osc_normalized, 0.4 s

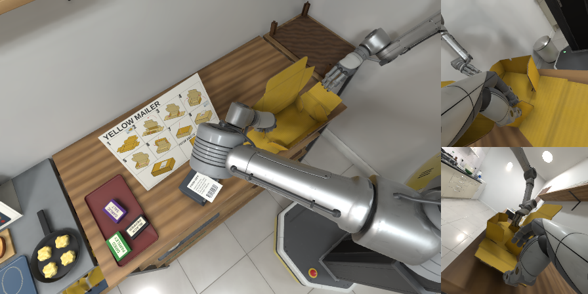R 531 -286 89, 3 43 -90, 3 90 43, 64, tips 12 11 134, 25 91 136, 6 91 135, -11 91 132. L 563 88 53, 19 -17 -97, 51 86 -5, 0, tips 17 -42 133, 23 -56 135, 7 -54 134, -11 -52 130. Base. Camera 258 496 916, 37 -22 -90, -59 -80 -5

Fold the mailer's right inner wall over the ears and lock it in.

[-0.001, 0.064, -0.196, 0.183, 0.012, 0.012, -0.24, 0.000, 0.000, 0.000, 0.000, 0.000, 0.000, 0.000, 0.000, 0.000, 0.000, 0.000, 0.000, 0.000, 0.000, 0.000, 0.000, 0.000, 0.000, 0.99, 0.000, 0.000, 0.006, 0.000, 0.000, 0.000, 0.000, 0.000, 0.000, 0.000, 0.000, 0.000, 0.000, 0.000, 0.000]
